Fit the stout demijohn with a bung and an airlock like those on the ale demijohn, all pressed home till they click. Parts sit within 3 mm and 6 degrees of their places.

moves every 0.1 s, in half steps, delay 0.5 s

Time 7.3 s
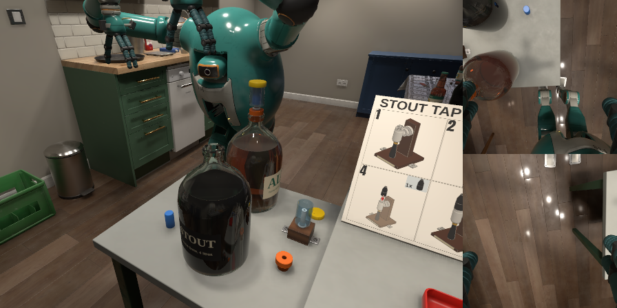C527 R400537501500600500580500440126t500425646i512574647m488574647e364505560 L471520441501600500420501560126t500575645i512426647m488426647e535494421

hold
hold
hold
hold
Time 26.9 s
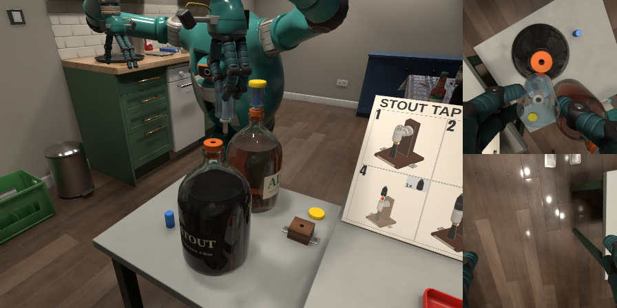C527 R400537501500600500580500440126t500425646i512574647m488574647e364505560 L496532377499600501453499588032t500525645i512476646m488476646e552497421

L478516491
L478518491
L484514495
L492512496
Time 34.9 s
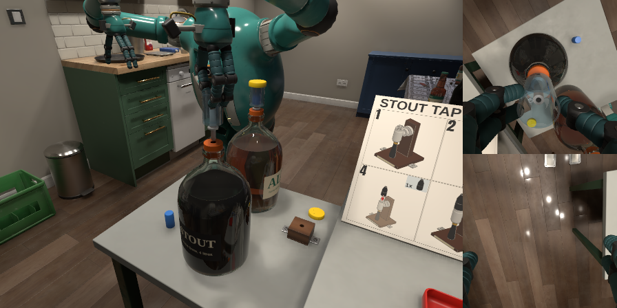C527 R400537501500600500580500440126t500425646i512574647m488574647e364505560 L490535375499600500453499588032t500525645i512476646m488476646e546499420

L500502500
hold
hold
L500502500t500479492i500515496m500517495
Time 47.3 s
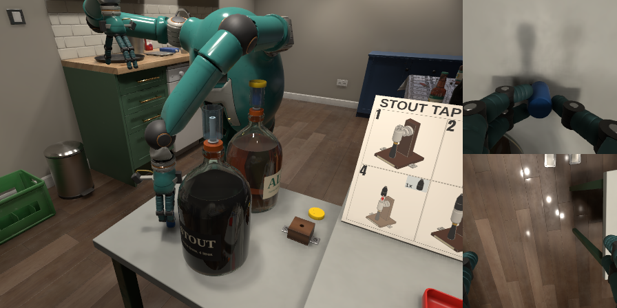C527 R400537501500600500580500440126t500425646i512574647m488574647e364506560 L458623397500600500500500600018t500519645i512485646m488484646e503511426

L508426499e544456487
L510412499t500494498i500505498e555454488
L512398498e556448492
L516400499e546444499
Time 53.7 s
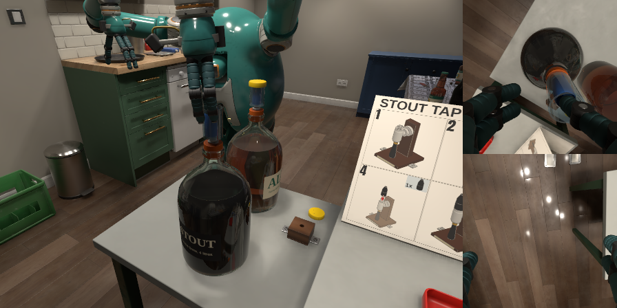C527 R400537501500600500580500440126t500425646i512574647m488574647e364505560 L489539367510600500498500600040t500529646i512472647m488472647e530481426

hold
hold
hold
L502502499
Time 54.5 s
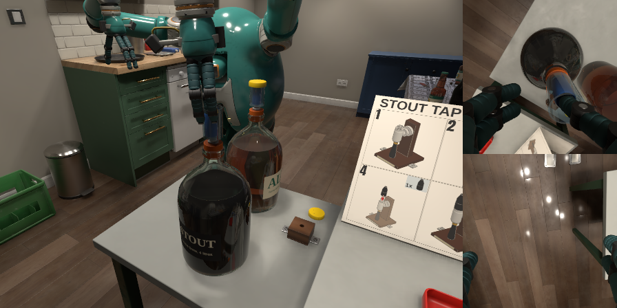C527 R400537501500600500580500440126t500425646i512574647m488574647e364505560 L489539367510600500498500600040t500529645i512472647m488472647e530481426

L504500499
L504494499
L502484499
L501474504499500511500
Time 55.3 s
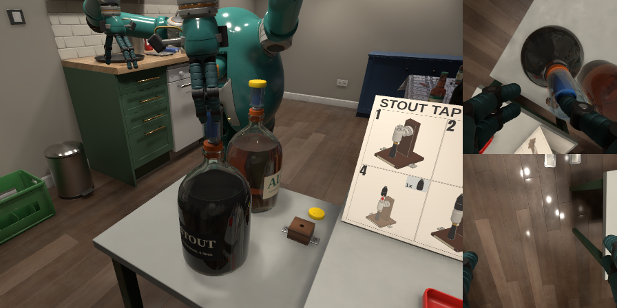C527 R400537501500600500580500440126t500425646i512574647m488574647e364505560 L490538367510600500498500600040t500529645i512472647m488472647e530481425

hold
hold
hold
L507486502t500504500i500496500m500496500
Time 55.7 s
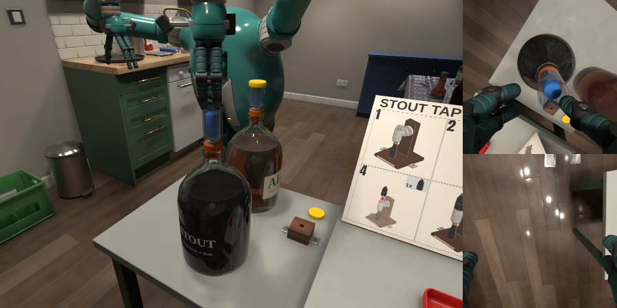C527 R400537501500600500580500440126t500425646i512574647m488574647e364505560 L491533371500600499498501600040t500529645i512472647m488472647e539477427

L519472506t500512500i500488500m500488500
L543472515t500514500i500485500m500485500
L567484524500502500500
L582510531
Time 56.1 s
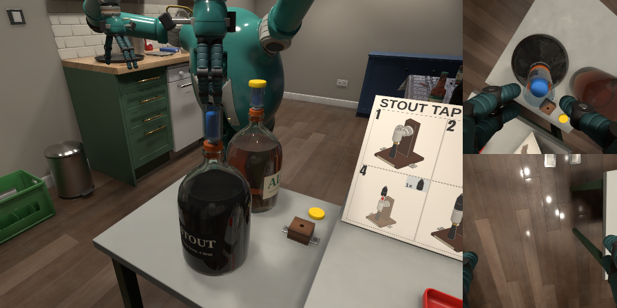C527 R400537501500600500580500440126t500425646i512574647m488574647e364505560 L491533374500600499498501600040t500529645i512472647m488472647e543475428

L586534534502502499500
L579554535502502499500
L570568531500502500500
L563578530500502500500
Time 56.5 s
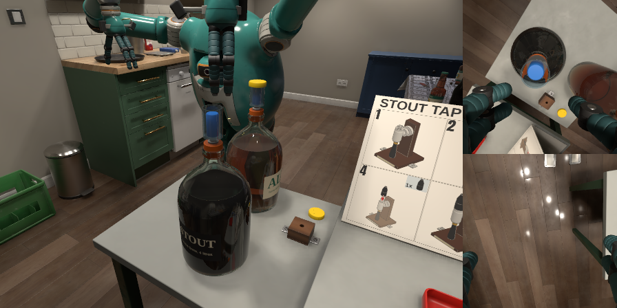C527 R400537501500600500580500440126t500425646i512574647m488574647e364505560 L495529376500600499498501600059t500539646i512463647m488463647e548474429

L558582529
L556584528500502500500
L553586526
L549588526502502499500
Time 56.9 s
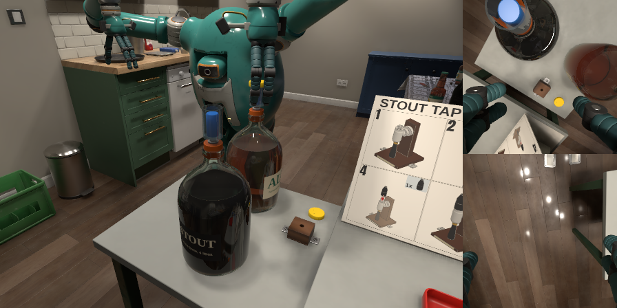C527 R400537501500600500580500440126t500425646i512574647m488574647e364505560 L515537385500600500500500600070t500543645i512457647m488457647e569478434

L546588525
L548590524500502500500
L548590524
L548590522500502500500
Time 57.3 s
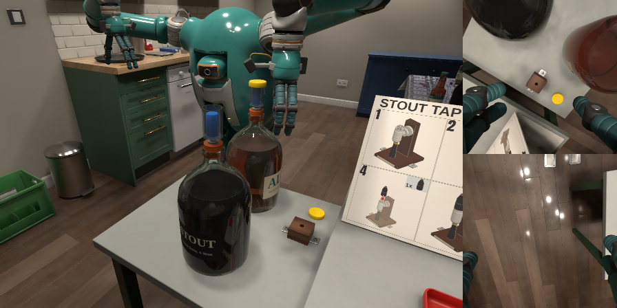C527 R400537501500600500580500440126t500425646i512574647m488574647e364505560 L526553390500600499501501600070t500544645i512457647m488457647e583487438

L548592522500502500500
L548590522500502500500
L548588522500502500500
L550590523500502500500
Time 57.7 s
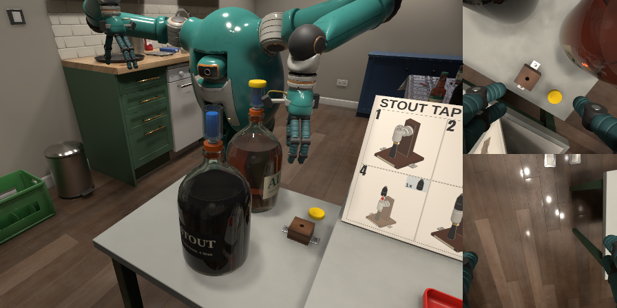C527 R400537501500600500580500440126t500425646i512574647m488574647e364505560 L537572396500600500502500600070t500544645i512457647m488457647e592493443

L549588521498504501500
L546578518
L539566516e495514485
L532550513
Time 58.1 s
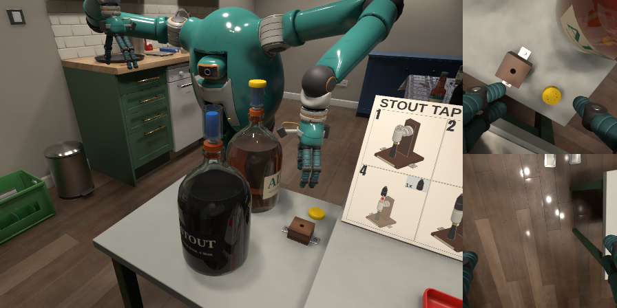C527 R400537501500600500580500440126t500425646i512574647m488574647e364505560 L549595402500600500504500600070t500544645i512457647m488457647e595496445

L525540511
L512520504
hold
hold
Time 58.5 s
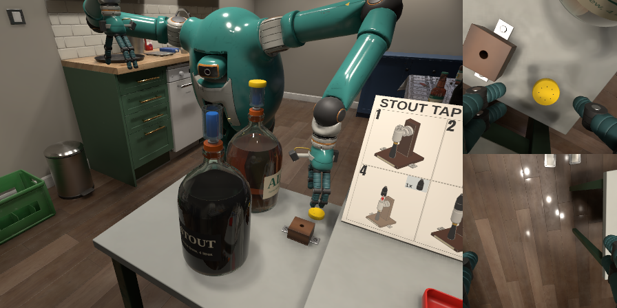C527 R400537501500600500580500440126t500425646i512574647m488574647e364505560 L559613407500600500506500600070t500544645i512457647m488457647e593498443

hold
L501510502t500495500i500505500m500505500
L499524504497502499500
L499532504t500495500
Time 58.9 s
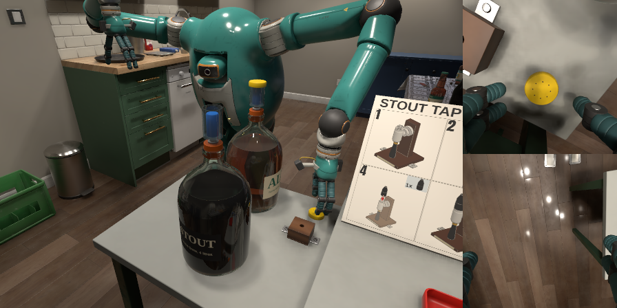C527 R400537501500600500580500440126t500425646i512574647m488574647e364505560 L563619409499600500506500600070t500544645i512457647m488457647e592500441

L499534504498500501500t500495500i500505500m500505500e489518485
L499532503t500496500i500505500m500505500e492518488
L501528504i500502500m500502500
L498516501i500502500m500502500
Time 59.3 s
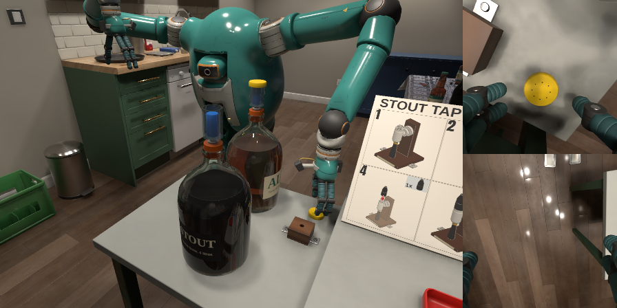C527 R400537501500600500580500440126t500425646i512574647m488574647e364505560 L563621409500600499506501600066t500541646i512459647m488459647e592500441

Lt500498500i500502500m500502500
Lt500498500i500502499
Lt500500501i500501500
hold
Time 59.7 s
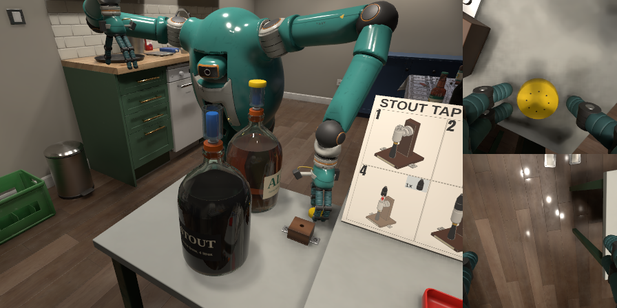C527 R400537501500600500580500440126t500425646i512574647m488574647e363506560 L563628410500600498507502600055t500536646i512464647m488464647e589504437

L501502497
Lt500496501i500504500m500505500
L501502497t500495500i500505500m500506500
Li500505500
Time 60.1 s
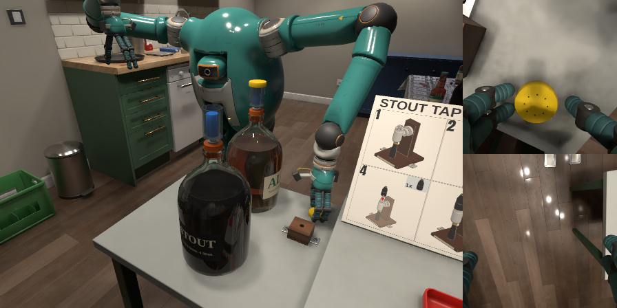C527 R400537501500600500580500440126t500425646i512574647m488574647e364506560 L563629410500600499507501600052t500535645i512466647m488466647e589505437

L501502497t500494500i500506500m500506500
Lt500494500i500506500m500506500
Li500506500m500506500
Lt500499499i500506499m500501499
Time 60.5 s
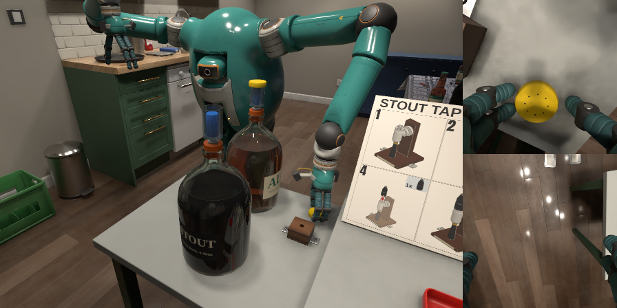C527 R400537501500600500580500440126t500425646i512574647m488574647e363506560 L563628410500600499507501600050t500535646i512468647m488468647e589505437

Lt500496499i500502499m500503499
Lt500492498i500503499m500505498
Lt500488497i500505498m500508498
L499498498
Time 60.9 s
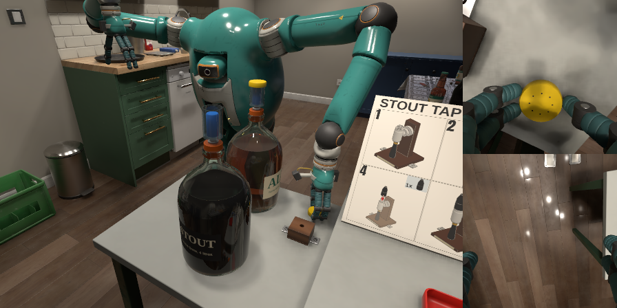C527 R400537501500600500580500440126t500425646i512574647m488574647e363506560 L563628410500600499507501600041t500532646i512474647m488473647e589505437

L499484498t500489498i500506498
L497466499
L489444498
L478428492500498500500m500508498
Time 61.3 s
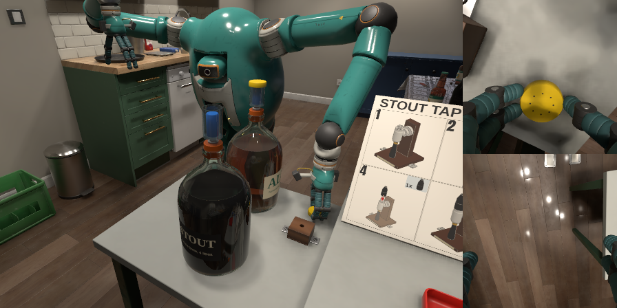C527 R400537501500600500580500440126t500425646i512574647m488574647e364506560 L563628410500600499507501600040t500532646i512475647m488474647e589505437

L468416487
L461410486
L458408481502500499500
L456410477502498499500
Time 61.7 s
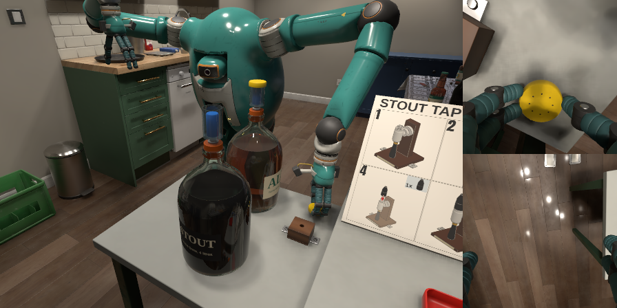C527 R400537501500600500580500440126t500425646i512574647m488574647e364506560 L562623410500600498507502600039t500531645i512475646m488474647e591503439

L456412475
L453414474
L450416470
L449418469502498499500
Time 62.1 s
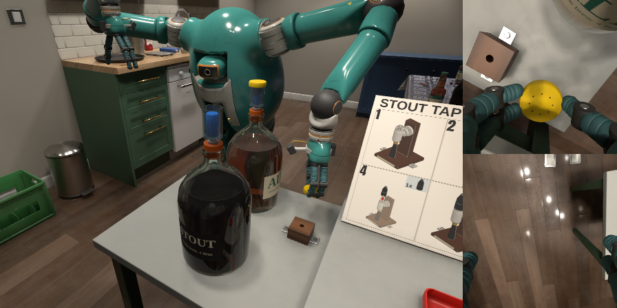C527 R400537501500600500580500440126t500425646i512574647m488574647e364506560 L555604407500600498506502600039t500531645i512475646m488474647e596497446

L446418465
L444422466
L444422466
L444422464500498500500e456486469
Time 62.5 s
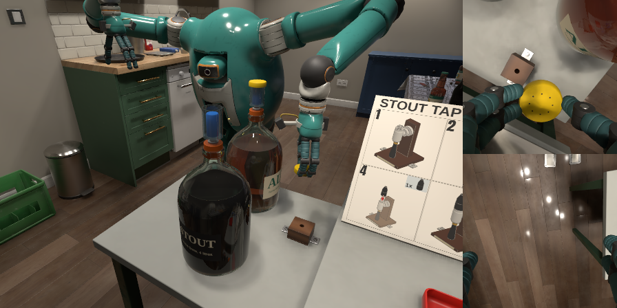C527 R400537501500600500580500440126t500425646i512574647m488574647e364506560 L545585401500600498505502600039t500531645i512475646m488474647e596495447

L439424464
L437426464
L436432467502498499500
L433430465
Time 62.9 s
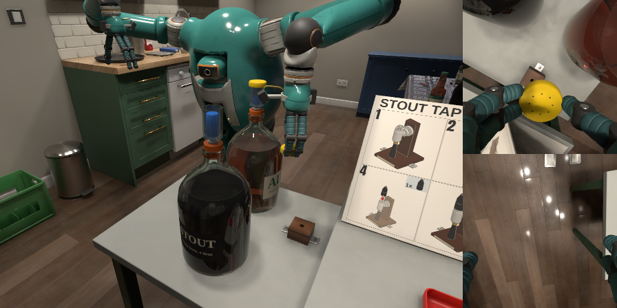C527 R400537501500600500580500440126t500425646i512574647m488574647e364506560 L533567393500600499504501600039t500531645i512475646m488474647e590495441

L432432466
L430436469
L434444474500500500500
L440454480e428482486
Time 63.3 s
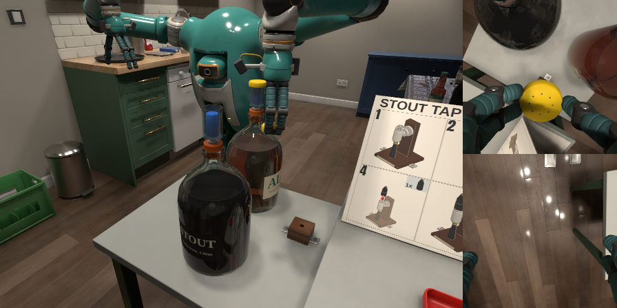C527 R400537501500600500580500440126t500425646i512574647m488574647e364505560 L520551385500600499503501600039t500531645i512475646m488474647e579492433

L455466486500498500500e443482494
L470478491
L485490494
hold
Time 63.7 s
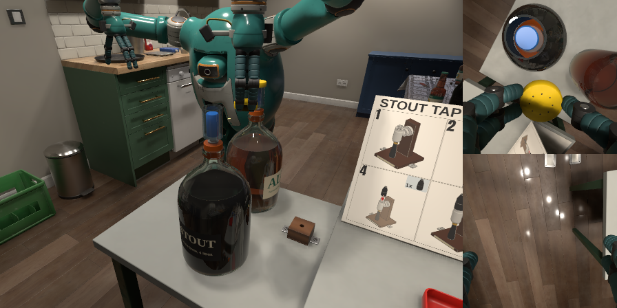C527 R400537501500600500580500440126t500425646i512574647m488574647e364505560 L504536377500600500502500600039t500531645i512475646m488474647e562489426

L500500500
hold
L498502501498500501500t500488497i500508498m500509497
L492508503489500499500t500486497i500510498m500511497
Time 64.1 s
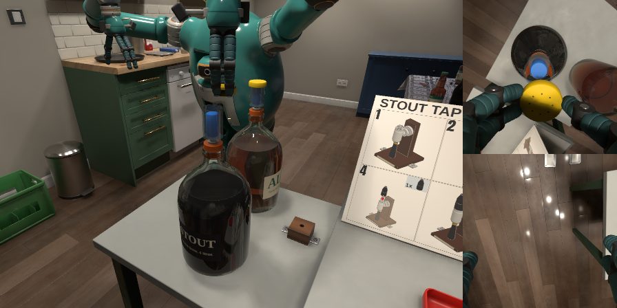C527 R400537501500600500580500440126t500425646i512574647m488574647e364505560 L496529375500600500501500600039t500531645i512475646m488474647e549485424

L487514504480500498500m500512497
L485516507476500498500t500486496
L484516508474500498500
L483516506475500500500
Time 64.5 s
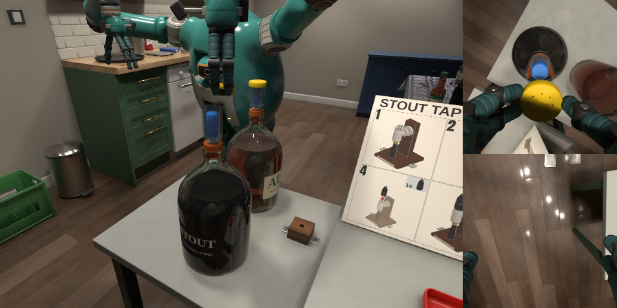C527 R400537501500600500580500440126t500425646i512574647m488574647e364505560 L495529374500600500501500600039t500531645i512475646m488474647e549485424

L485516505478500499500
L491514503487500500500
L496512499
L501510496
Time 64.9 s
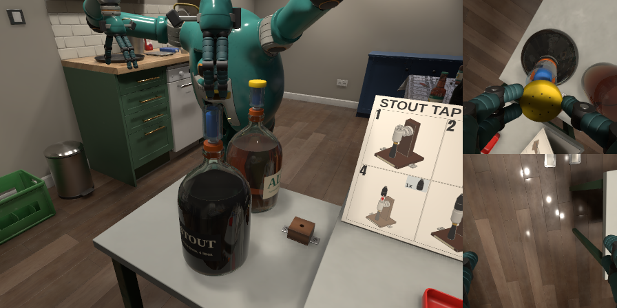C527 R400537501500600500580500440126t500425646i512574647m488574647e364505560 L493532375502599485502515599039t500530645i512475647m488474647e552485425

L501506496
L500504494
L500504494502500499500
L499504492510500499500
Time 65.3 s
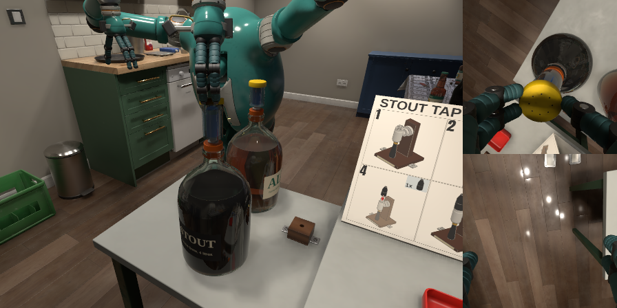C527 R400537501500600500580500440126t500425646i512574647m488574647e364505560 L490535376502596472502528596039t500530645i512475647m488474647e555485425

L499504492521500499500
L499504492525500500500
L499504492523500501500
L500504494521500499500
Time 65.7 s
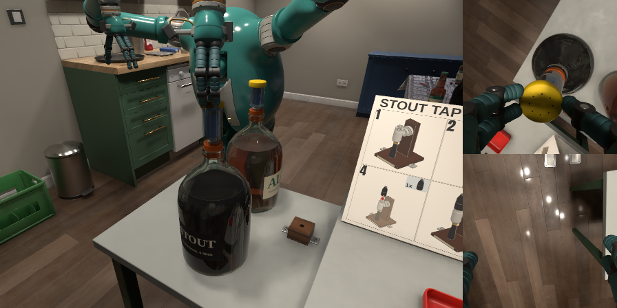C527 R400537501500600500580500440126t500425646i512574647m488574647e364505560 L490536375502596473502527596039t500531645i512476647m488475647e555486425

L499504498516500499500
L500502500510500499500
hold
hold
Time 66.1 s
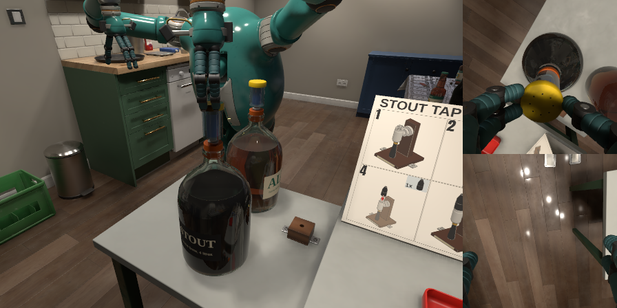C527 R400537501500600500580500440126t500425646i512574647m488574647e364505560 L490537374502599488502512599039t500531645i512476647m488475647e550487424

hold
Lt500492499i500505499m500505499
Lt500501500i500501500m500501500
Lt500502500i500499500m500499500
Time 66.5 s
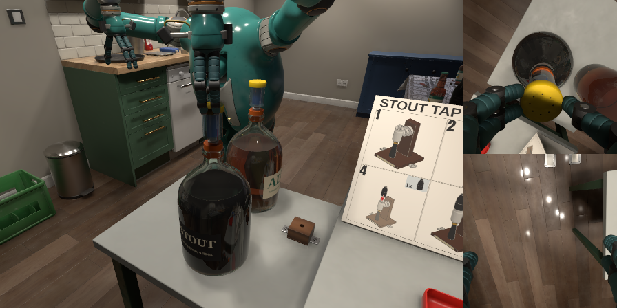C527 R400537501500600500580500440126t500425646i512574647m488574647e364505560 L490538374503600498501502600039t500531645i512476647m488475647e545488423

Lt500502500i500497500m500497500
Lt500503500i500496500m500496500
Lt500504500i500492500m500493500
Lt500502500
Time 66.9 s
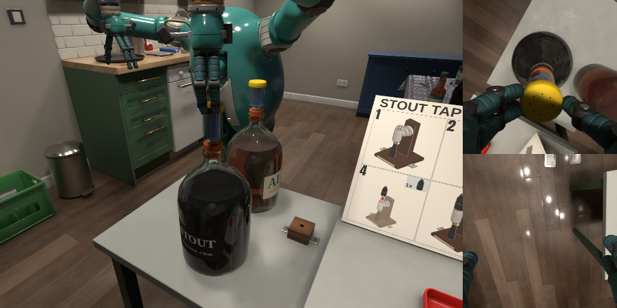C527 R400537501500600500580500440126t500425646i512574647m488574647e364505560 L490538374503600498501502600039t500531645i512476647m488475647e545488423

Lt500499500
L500492500
L501478502501500502500
L500474513501500504500
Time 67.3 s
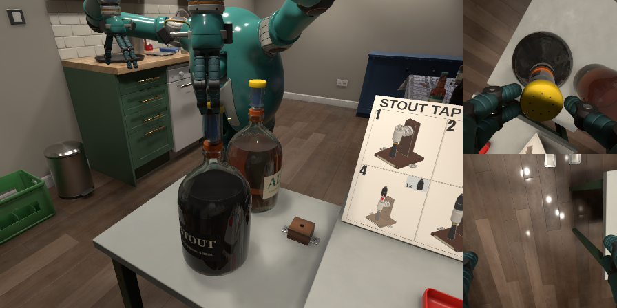C527 R400537501500600500580500440126t500425646i512574647m488574647e364505560 L490538374503600498501502600046t500535646i512472647m488471647e545488423

L501484529
L503494539503500501500
L502500537503500503500
L500502525
